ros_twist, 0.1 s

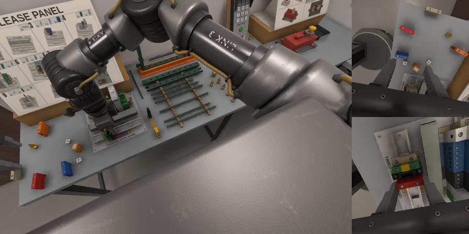R 450 81 852, 1 0 -100, 100 -2 1, 49. L 400 320 974, -1 0 -100, 100 0 -1, 57. Base. Camera 109 -28 1389, 43 -21 -88, -44 -90 0

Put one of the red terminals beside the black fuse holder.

right_twist: {linear: {x: 0.003, y: -0.001, z: -0.028}, angular: {x: 0.00, y: 0.00, z: 0.00}}
right_gripper: {position: 0.036}
left_twist: {linear: {x: 0.000, y: 0.000, z: 0.000}, angular: {x: 0.00, y: 0.00, z: 0.00}}
left_gripper: {position: 0.057}
cmd_vel: {linear: {x: 0.000, y: 0.000}, angular: {z: 0.00}}
